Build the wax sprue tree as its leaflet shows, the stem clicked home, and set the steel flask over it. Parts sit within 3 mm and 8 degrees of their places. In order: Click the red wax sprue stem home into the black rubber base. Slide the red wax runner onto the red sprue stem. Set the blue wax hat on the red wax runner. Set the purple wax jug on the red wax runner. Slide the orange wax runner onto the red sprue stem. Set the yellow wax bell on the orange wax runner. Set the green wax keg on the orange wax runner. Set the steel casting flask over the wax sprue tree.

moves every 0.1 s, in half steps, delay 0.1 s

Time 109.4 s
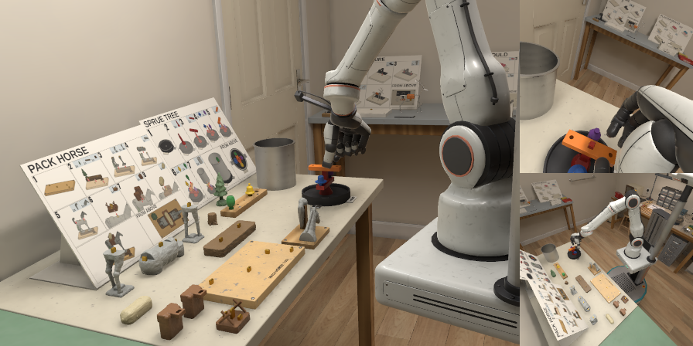C516 R546602627479597512546499589021t524537655i524596656m509562605r486557594l470555584e583478513

R501462498
R503482499
R502494501
hold
hold
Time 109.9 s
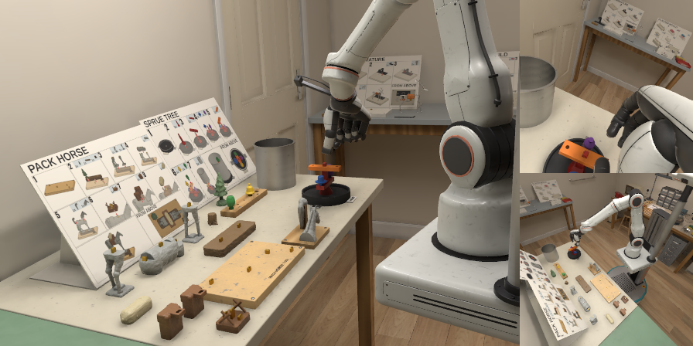C516 R546594627479597512546499589021t524537655i524596656m509562605r486557594l469555584e585477509

Ri500500501
Rt500497505i499505508
Rt500483517i497521519
Rt499468522i497540520
Rt499462515i499538510
Rt498466503i501527499
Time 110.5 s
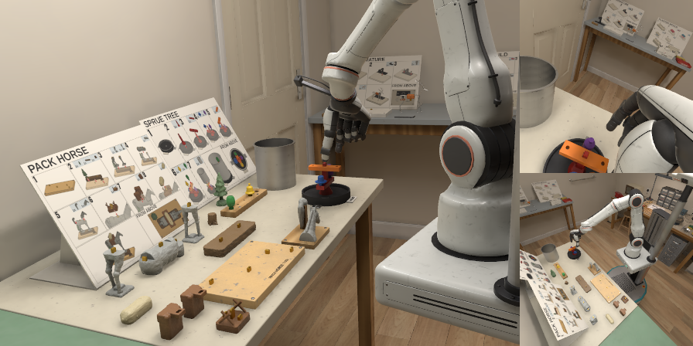C516 R546594627479597512546499589063t524512676i520631679m509562605r486557594l469555584e585477509

Rt498480498
Rt498490498
hold
hold
R479500501501504503500t500509501i500488502
R456504503503510504500t500514501i500482502
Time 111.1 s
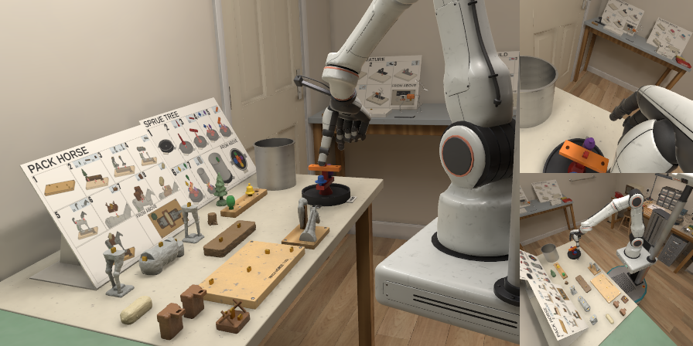C516 R546594627479597512546499589099t521485675i522648676m509562605r486557594l469555584e585477509

R432510507505516504500t500515501i500483501
R413512509504520506500t500512500i500487500
R404514511505522507500t500513500i500487500
R404514511505522507500t500513500i500487500
R404512509505520507500t500512500i500487500
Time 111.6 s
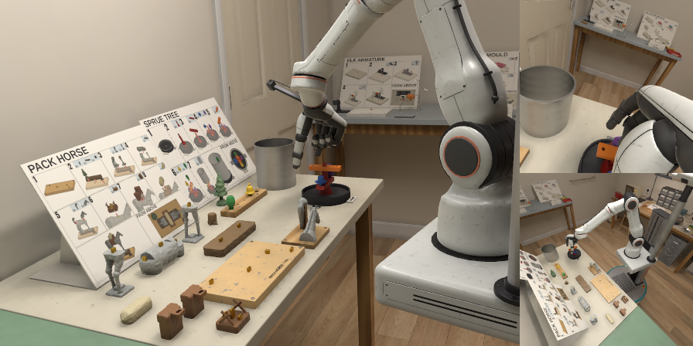C516 R526596629477595519560499580065t521506677i522623678m509562605r486557594l469555584e575481516

R402512510505520507500t500511500i500488500
R402514510505518507500t500510500i500488500
R404516511505516507500t500510500i500489500
R408518511505516507500t500510500i500495500
R418520509505518509500t500510500i500496500
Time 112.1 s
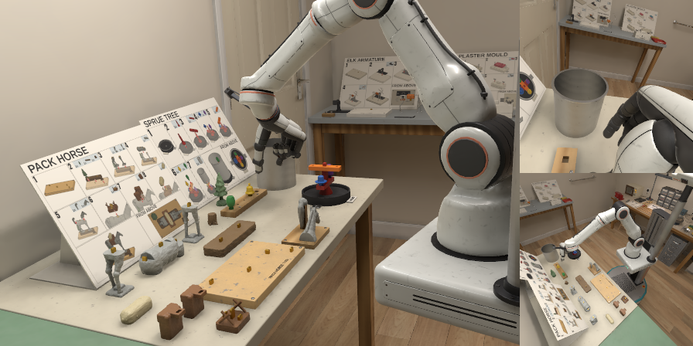C516 R499601633476593528574499567037t521524677i522603678m509562605r486557594l469555584e557492525

R444522506505518509500t500501500i500497500m500500499
R468520502505516507500t500504499i500490499m500500497r500501497l501501498
R487512500505510504500t500503500i499499500m499500500r499500500l501500501
Rt500506499i500497499m499500500r500500499l501500500
R503498499t500501500i500504500m500500502r500500502l500500502
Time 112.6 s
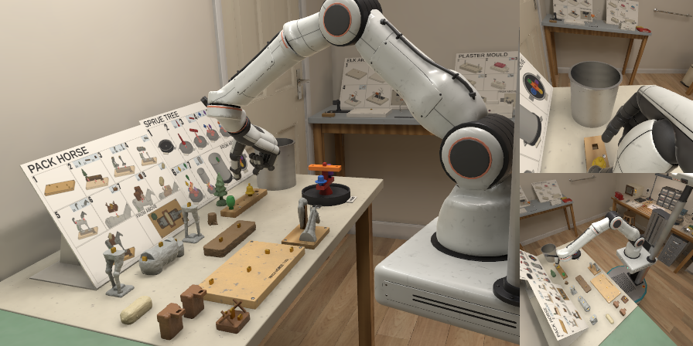C516 R485606635476591535584501555024t521532676i522595678m509562603r486557592l470556583e545502530

Rm500500501r500500501
R503500499t500500501i499500501
R504512500t500504501
R504526500t500505500i499496500
R503536499t500504499i500496499r500500499l501500499
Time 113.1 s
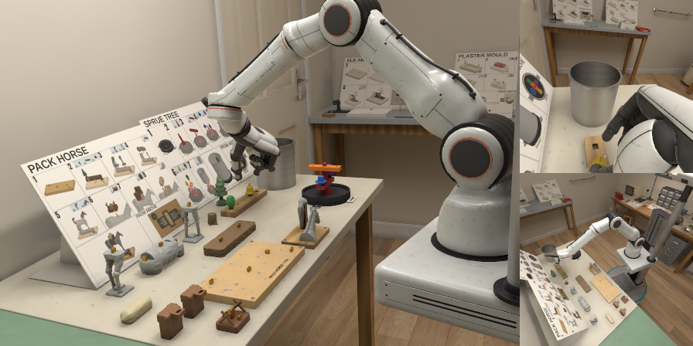C516 R485607635476590535584501555023t521535677i521597678m509562605r486557594l470556585e545502530

R503538499t500509498i501490498m500500497r500500497l501500497
R503532499498500499500t500502500i500498500m500501500r500500499l501500500
R503522499t501506499i501494499m500500498r500500498l500500499
R501510498t500496501i499504501m500500502r500500502l500500502
Rl500500501
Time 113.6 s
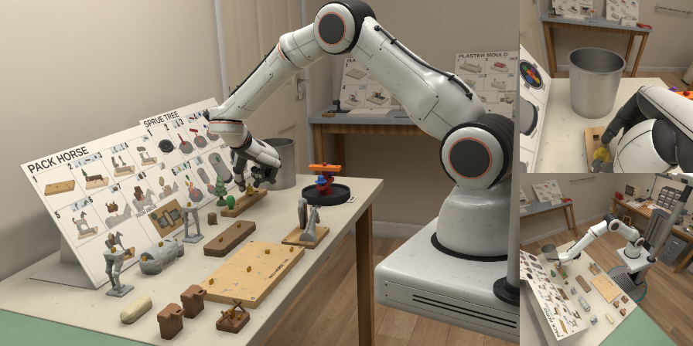C516 R486616635476591535583501555012t522543676i522591677m509562604r486557592l470556584e543506532

hold
R503498499t500502500i500498500
Rt500505500i500495500
Rt500505500
Rt500504500i500495500
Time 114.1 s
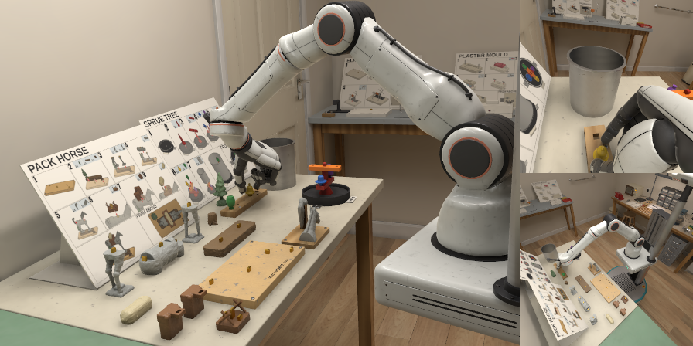C516 R486617635476591535583501555011t522543676i522591678m509562605r486557594l470556585e542506532

Rt500504500i501495500
Ri501495500
Rt499504500i500495500
Rt499504500i500495500
Rt500505498i500494498m500500499r500500499l500500499
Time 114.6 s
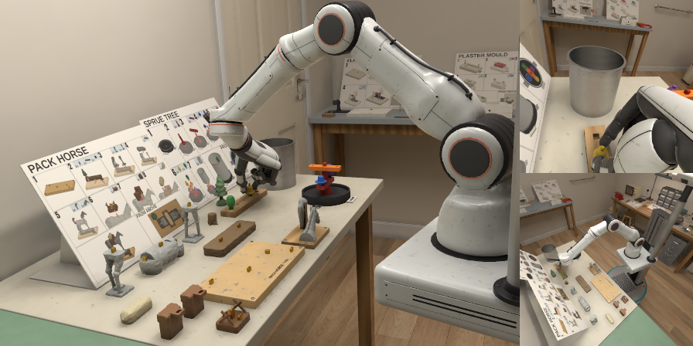C516 R486617635476591535583501555004t521548677i522585679m509562605r486557594l470556585e542506532

Rt501512496i502487495m500500496r500500496l501500496
R501496498t502518494i503482493m500500495
R501484498i503484494m500500495r500500496l501501496
R503470499t502519494i503483494m500500495r500500496l501501496
R503462499m500500496r500500496
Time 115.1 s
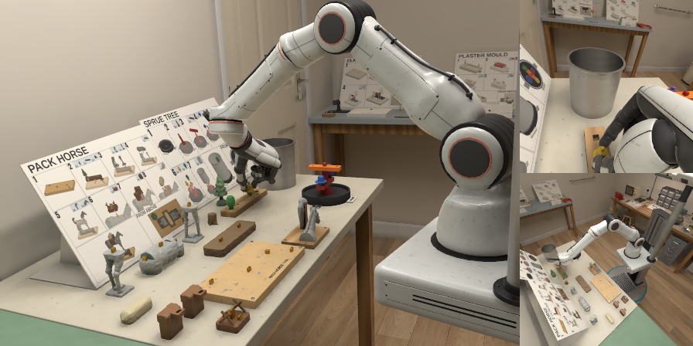C516 R486615635476591535583501555002t521549676i523582678m509562600r486557589l470556580e543506532

R502462501m500500496r500501496l501501497
R500476500m500500496r500501496l500501497
R503492499
Rm500500496r500501496l500501497
hold
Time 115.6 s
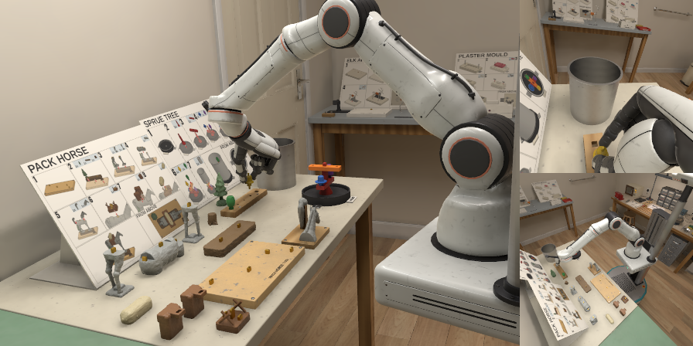C516 R486609635476591534583501555002t521549676i523582678m509562594r486558583l470558575e545503531

R503494499m500501496r499501497l500501498
R510482498500502500500
R524468496500504500500m500501498r499502499l500501499
R551460491499506502500
R576460485499506502500
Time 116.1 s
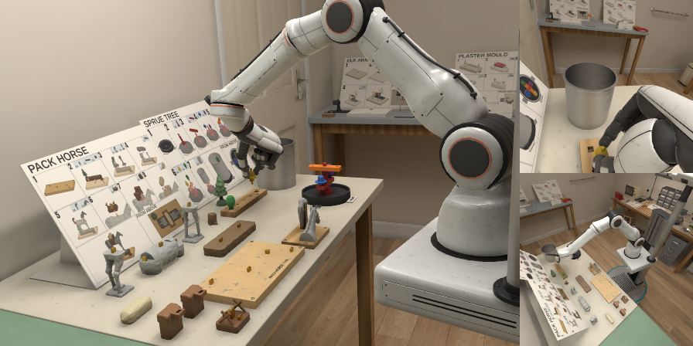C516 R489604634477591535584501554003t521549676i523582678m509564589r485559580l469560572e546501530

R587462484500506500500r500502499
R590468484498506499500
R595470483498506499500
R595470483498506499500
R595470483498508499500
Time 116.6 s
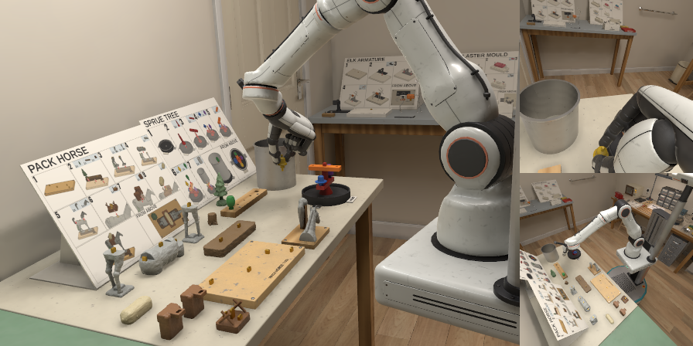C516 R513595630477591536587502549003t521549676i523582678m509564589r486561579l469560572e561488522

R593470483498508499500
R595472483499506497500
R595476482499506497500
R590486484498508499500
R580498485498508499500
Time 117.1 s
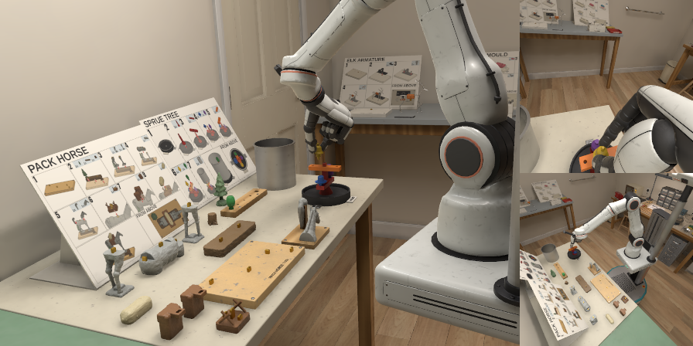C516 R539588626479591536590503544003t521549676i523582678m509564589r486561579l469560572e576479513

R554514490498508499500
R528524493
R510518498499504497500
hold
hold
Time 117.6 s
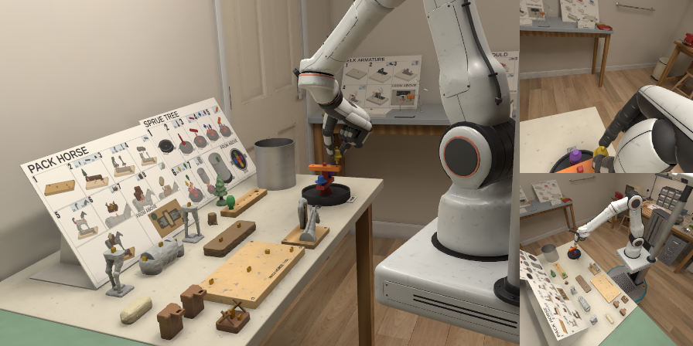C516 R549592624481591536592503540003t521549676i523582678m509564589r486561579l469560572e580478510

hold
hold
R498500499
R496502498503500499500t503518494i502484494
R499506497
R501508498
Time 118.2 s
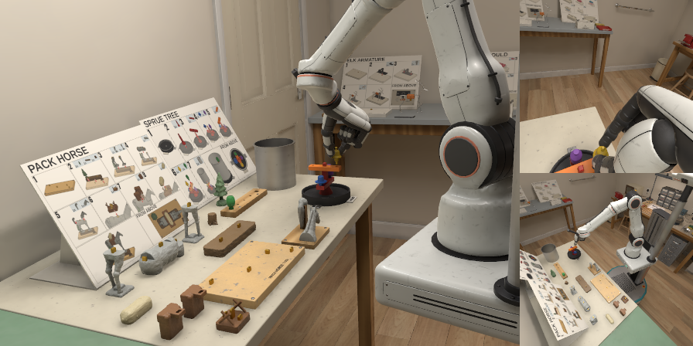C516 R549592624482591537592502540003t521549676i523582678m509564589r486561579l469560572e579478511

R501508498
R501508498
R501508498
R501508498
R501508498
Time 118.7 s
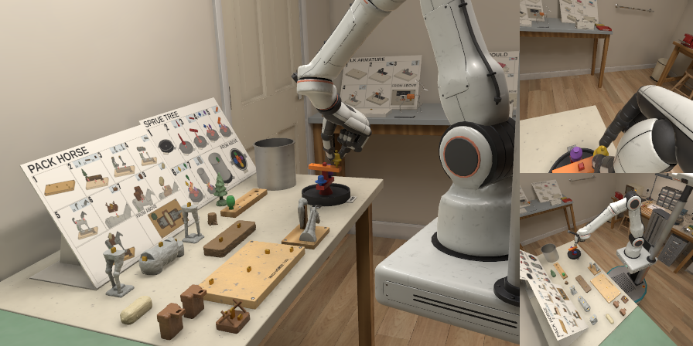C516 R549595624482591537592502540003t522549676i522583678m509564589r486561579l469560572e578479512

R502508496
hold
hold
hold
Rt502514496i502486496
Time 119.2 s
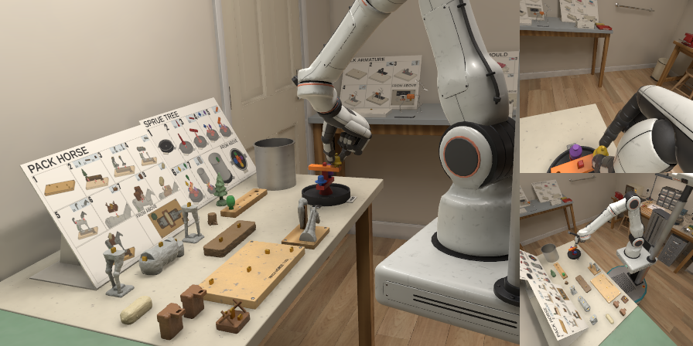C516 R549597624482591537592502540003t522549676i522583678m509564589r486561579l469560572e578479513

Rt501505499i501495499
Rt500499500i500501500
Rt500499500
Rt500498500i500501500
Rt500498500i500502500
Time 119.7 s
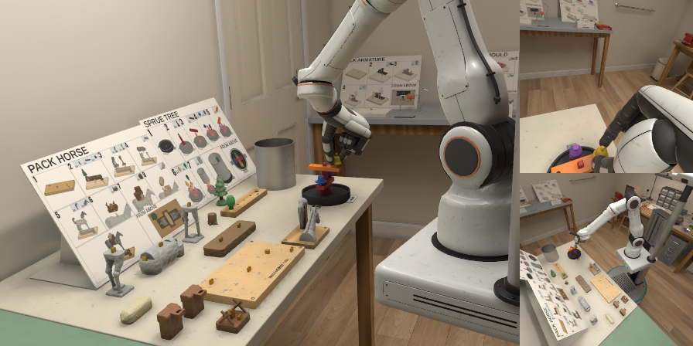C516 R549596624482591537592502540005t522547676i522585678m509564589r486561579l469560572e578479513

Rt500495500i499506500m500500502r500499501l500499501
Rt500493500i499508500m500499507r500498506l501498505
Rt500495500m500499505r500498505l500498504
Rm499499509r500498508l501498507
Rt500499500m499501506r500500506l500500505
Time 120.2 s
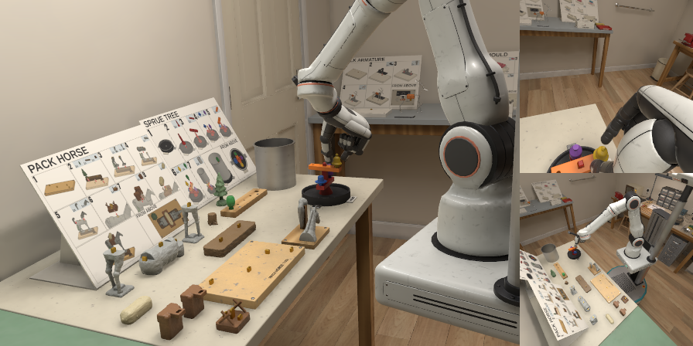C516 R549596624482591537592502540016t522540676i522593678m510563594r486559584l469558576e578479513

Rm499501506r500500505l500501504
Rt500498500i500501499m500500503r500500503l500500502
R501490498t500494500i500505499m500500503r500500503l501500502
R501478498m500500503r500499502
R500464500r500499502l501499501
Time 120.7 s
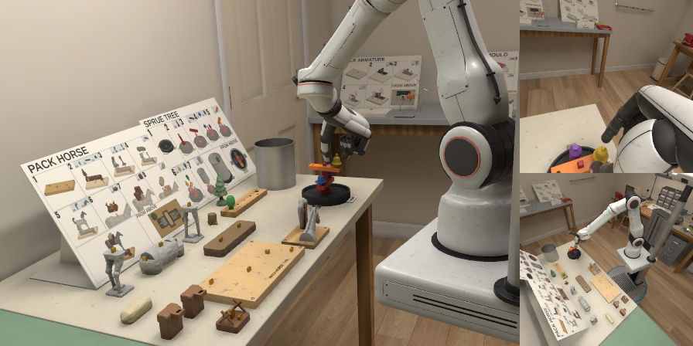C516 R549596624482591537592502540020t521538676i522595677m509563602r486558591l469557582e578479512

R500458500m500499502l500499501
R501462498l500499501
R503470499l501499501
R502482501l501499501
hold
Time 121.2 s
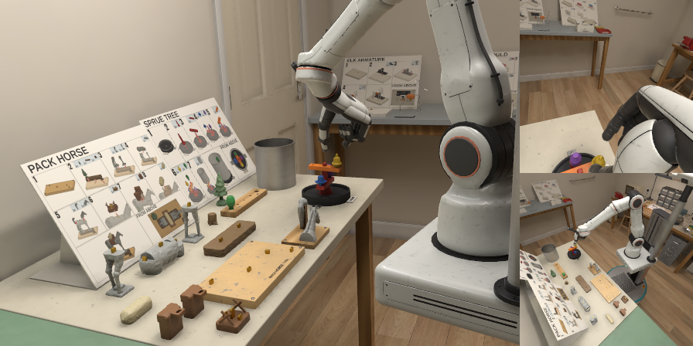C516 R549587624482591537592502540025t521534676i522599677m509562605r486557593l469556584e581477508

R501500498
hold
hold
hold
R487490496498498499500
R468482493495496497500
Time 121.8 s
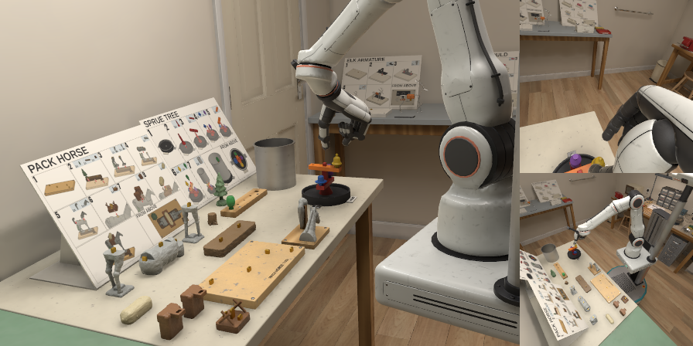C516 R549586624482591537592502540025t521534676i522599677m509562605r486557594l470555584e581477508

R441490489495494497500
R420506486495494497500
R408518484495494497500
R406522483495494497500
R409524483496494498500
